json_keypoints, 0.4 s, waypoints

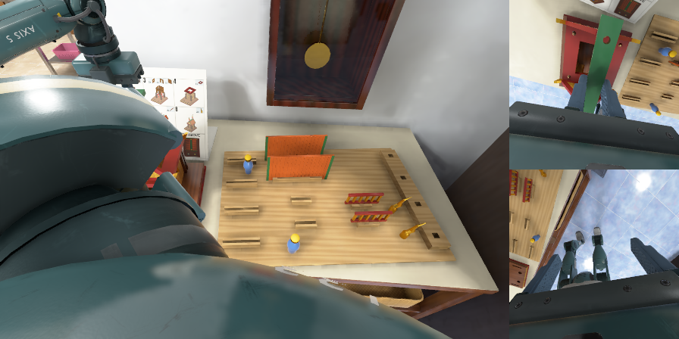R 382 -166 455, 0 0 -100, 0 -100 0, 110. L 176 607 304, 1 0 -100, 76 -64 1, 23. Base. Head 49 49. Camera 81 59 630, 44 50 -75, 75 -66 0
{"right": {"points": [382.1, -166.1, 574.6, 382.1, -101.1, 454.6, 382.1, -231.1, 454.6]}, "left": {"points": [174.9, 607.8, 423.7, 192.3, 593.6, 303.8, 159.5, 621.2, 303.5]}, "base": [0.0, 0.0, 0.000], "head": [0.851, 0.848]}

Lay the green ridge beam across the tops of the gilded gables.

{"right": {"points": [382.1, -166.2, 574.6, 382.0, -101.1, 454.6, 382.1, -231.1, 454.5]}, "left": {"points": [177.3, 610.4, 417.4, 185.9, 603.6, 297.5, 170.6, 616.5, 297.3]}, "base": [-0.1, 0.1, 0.000]}
